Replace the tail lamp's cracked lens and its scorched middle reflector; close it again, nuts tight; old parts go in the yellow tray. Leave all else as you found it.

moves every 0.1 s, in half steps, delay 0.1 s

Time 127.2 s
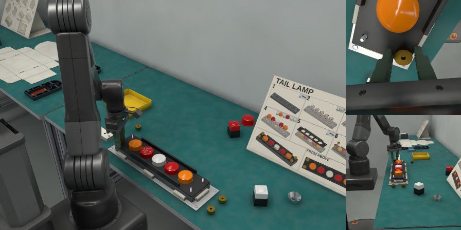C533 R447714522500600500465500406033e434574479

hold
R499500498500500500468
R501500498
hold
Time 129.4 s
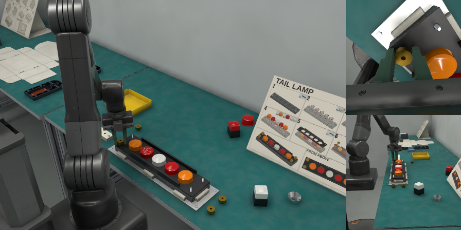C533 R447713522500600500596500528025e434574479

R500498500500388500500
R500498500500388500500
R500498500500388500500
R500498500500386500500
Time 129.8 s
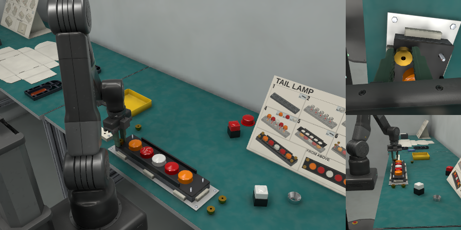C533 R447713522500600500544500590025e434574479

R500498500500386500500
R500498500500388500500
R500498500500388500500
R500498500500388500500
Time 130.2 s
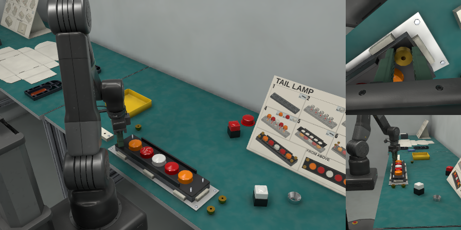C533 R447713522500600500463500593025e434574479

R500498500500388500500
R500498500500388500500
R500498500500394500510
R500498500500434500507
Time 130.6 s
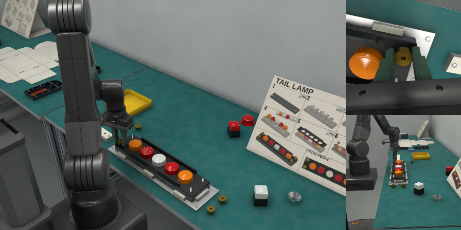C533 R447713522500600500404500527025e434574479

R500498500500476500500
hold
hold
R501500498
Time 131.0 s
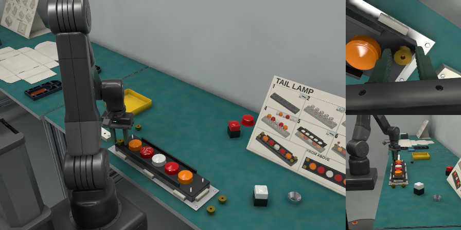C533 R447713522500600500401500516032e434574479

R501500498500508500500
R501500498500546500500
R499500498500588500500
R499500498500608500500
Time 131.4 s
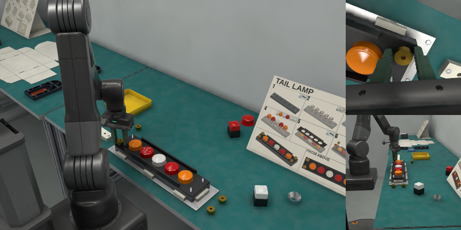C533 R447713522500600500408500538032e434574479

R500500500500612500500
R502500499500612500500
R501498498500612500500
R501498498500612500500
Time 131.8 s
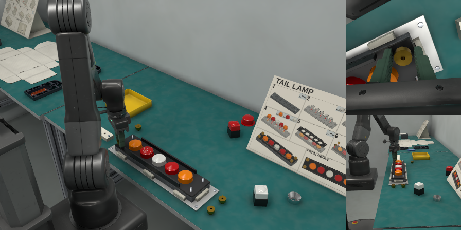C533 R447713522500600500466500594032e434574479

R500500500500614500500
R500500500500614500500
R499500498500612500500
R499498498500612500500
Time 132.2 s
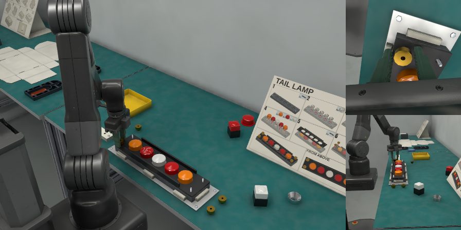C533 R447713522500600500556500583032e434574479

R500500500500612500500
R502500499500612500500
R501500498500612500500
R501498498501612502500
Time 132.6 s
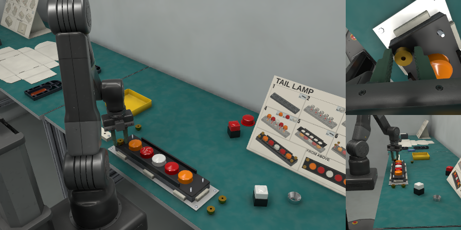C533 R447713522500600500597500524032e434574479

R500498500501612502500
R500500500500612500500
R499500498500612500500
R499500498500612500500
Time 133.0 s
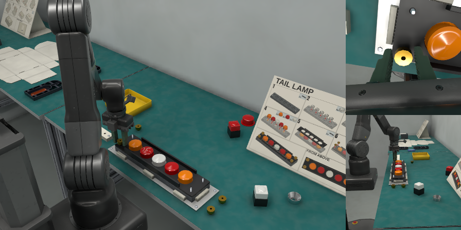C533 R447713522500600500583500445032e434574479

R502498499500614500500
R502500499500614500500
R500500500500612500500
R499500498500612500500
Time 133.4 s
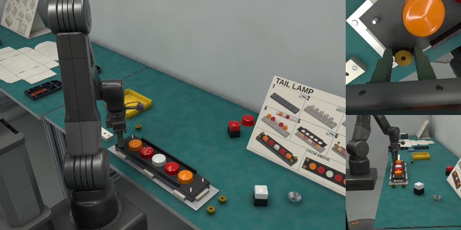C533 R447713522500600500504500400032e434574479

R499498498500604500500
R501498498500566500500
hold
R500500500500504500500
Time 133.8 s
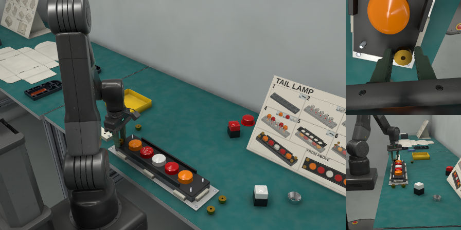C533 R447713522500600500456500410032e434574479

R500500500500500500468
hold
hold
hold
hold
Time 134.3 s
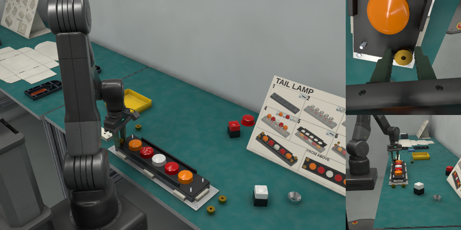C533 R447713522500600500456500410032e434574479

hold
hold
hold
R500500500502454501500
R500500500502408501500
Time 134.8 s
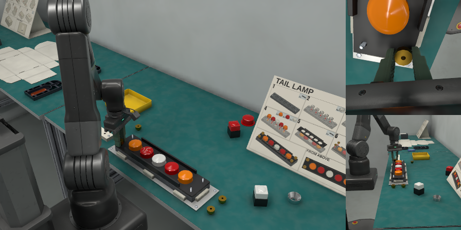C533 R447713522500600500459500409025e434574479

R500500500500390500500
R502500499500388500500
R502500499502386499500
R500500500502386499500
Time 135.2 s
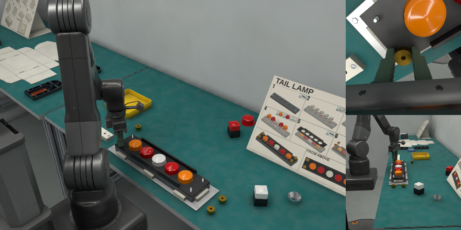C533 R447713522500600500538500407025e434574479

R500500500500388500500
R500500500500388500500
R500500500500388500500
R500500500500388500500
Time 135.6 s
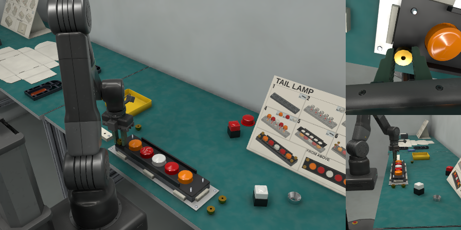C533 R447713522500600500594500466025e434574479

R500500500500388500500
R500500500500388500500
R500500500500386500500
R500500500502386499500
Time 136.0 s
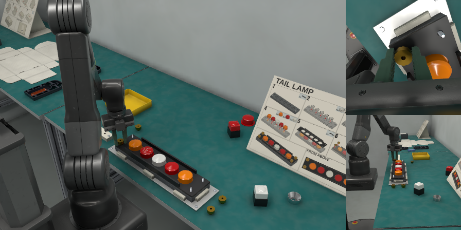C533 R447713522500600500588500547025e434574479

R500500500502388499500
R500500500500388500500
R500500500500388500500
R499500498502388499500
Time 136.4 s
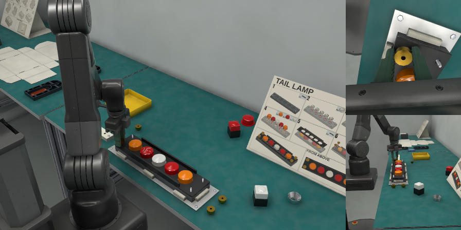C533 R447713522500600500524500597025e434574479

R499500498500388500500
R499498498500388500500
R500500500500386500500
R500500500500386500500
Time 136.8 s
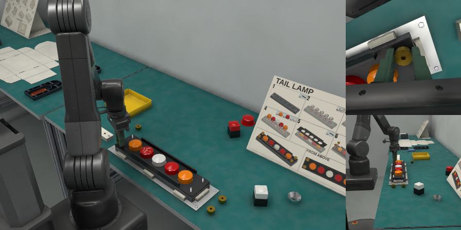C533 R447713522500600500445500583025e434574479

R500500500500388500500
R499500498500396500510
R499500498500434500508
R499500498500476500500
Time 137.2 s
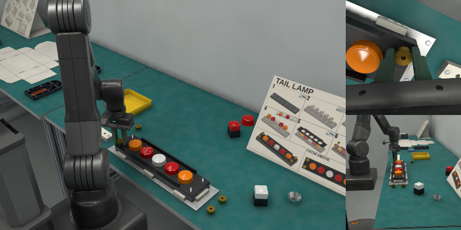C533 R447713522500600500402500518034e434574479

hold
R502498499501508502500
R502498499500546500500
R502500499500588500500
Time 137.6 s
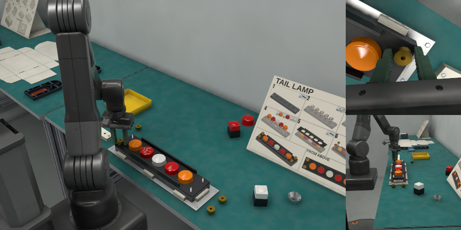C533 R447713522500600500403500523033e434574479

R499500498500608500500
R499500498500612500500
R499498498500612500500
R502500499500612500500
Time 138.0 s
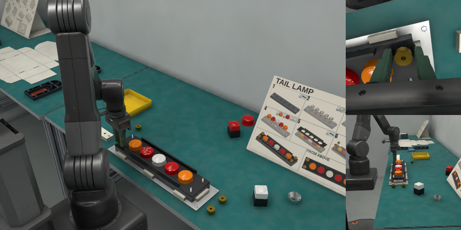C533 R447713522500600500447500585033e434574479

R502500499500614500500
R500500500500614500500
R499498498500612500500
R499498498500612500500
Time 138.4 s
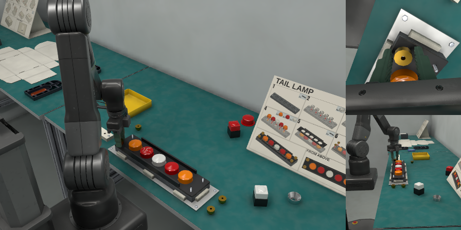C533 R447713522500600500538500593033e434574479

R502500499500612500500
R502500499500612500500
R500500500501612502500
R499500498501612502500
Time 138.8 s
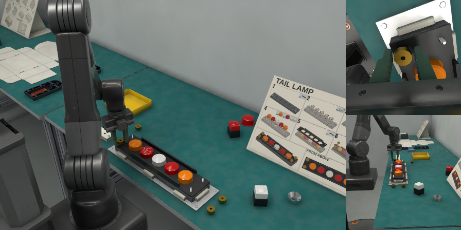C533 R447713522500600500590500544033e434574479

R499500498500612500500
R499498498500612500500
R500498500500612500500
R502500499500614500500
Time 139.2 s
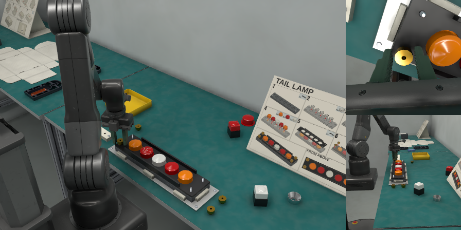C533 R447713522500600500593500463033e434573479

R502500499500614500500
R501500498501612502500
R499500498501612502500
R499500498500612500500
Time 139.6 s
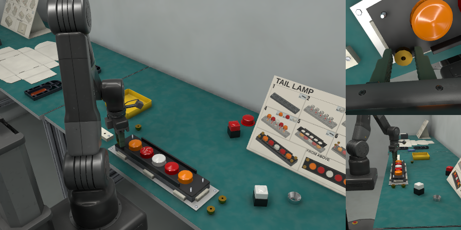C533 R447713522500600500525500403033e434574479

R500498500500612500500
R500498500500612500500
R502500499500612500500
R501500498500604500500
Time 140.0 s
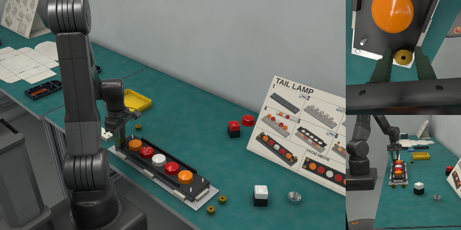C533 R447713522500600500445500416033e434574479

R499500498500566500500
R499498498500526500500
hold
R502500499500500500468
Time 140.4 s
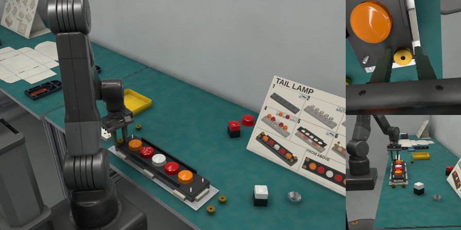C533 R447713522500600500422500437033e434574479

hold
hold
hold
hold
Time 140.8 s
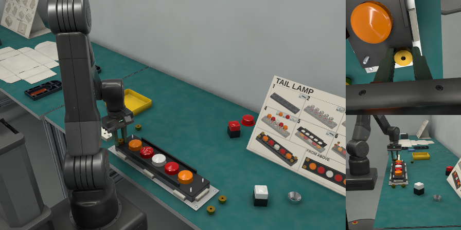C533 R447713522500600500423500437025e434574479

hold
R500498500500452500500
R500498500500406500500
R500498500501390502500
R499498498501388502500
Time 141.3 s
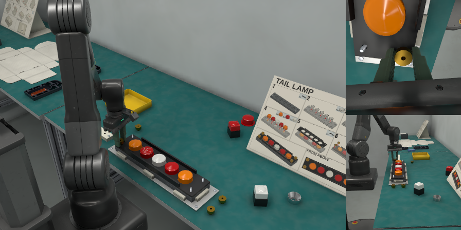C533 R447713522500600500457500410025e434574479

R499498498500388500500
R499498498500388500500
R500498500500388500500
R500498500500386500500
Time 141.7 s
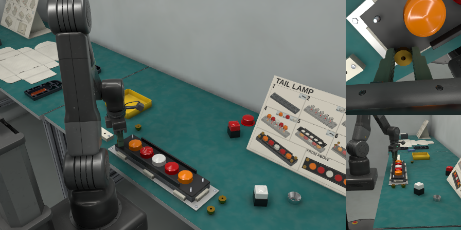C533 R447713522500600500538500407025e434574479

R500498500500386500500
R500498500500388500500
R500498500500388500500
R500498500500388500500
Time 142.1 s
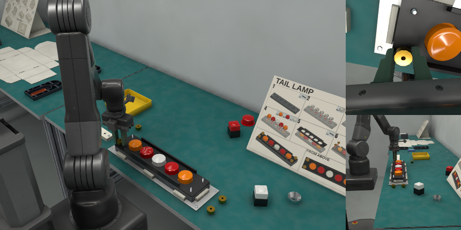C533 R447713522500600500594500466025e434574479

R500498500500388500500
R500498500500388500500
R500498500500386500500
R500498500500386500500
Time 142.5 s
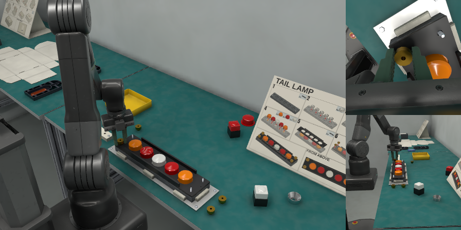C533 R447713522500600500588500547025e434574479

R500498500500388500500
R500498500500388500500
R500498500500388500500
R500498500500388500500
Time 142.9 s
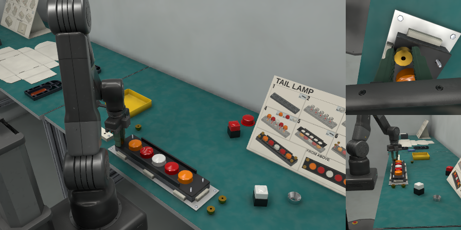C533 R447713522500600500525500597025e434574479

R500498500500388500500
R500498500500386500500
R500498500500386500500
R500498500500388500500
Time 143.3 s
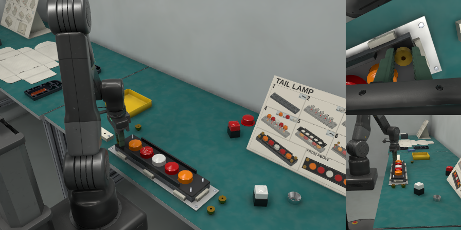C533 R447713522500600500436500577025e434574479

R500498500500388500500
R500498500500396500510
R500498500500434500507
R500498500500474500500
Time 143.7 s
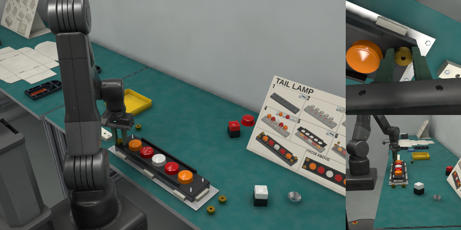C533 R447713522500600500402500521025e434574479

hold
hold
R501500498
R501500498500510500500
